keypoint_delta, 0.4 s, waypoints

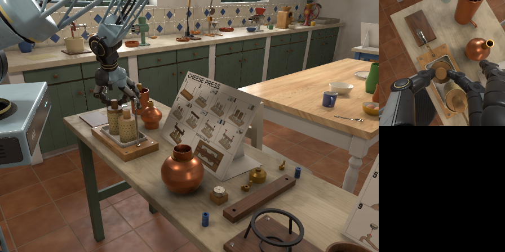R -299 411 1133, -8 90 42, 99 1 17, 22, tips 0 -26 175, 30 95 176, 0 19 177, -30 95 176. Camera 580, 0 42 91, 100 0 0

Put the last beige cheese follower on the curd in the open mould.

R500516500515499502486499497t500511497i500500500m500484494r500500500
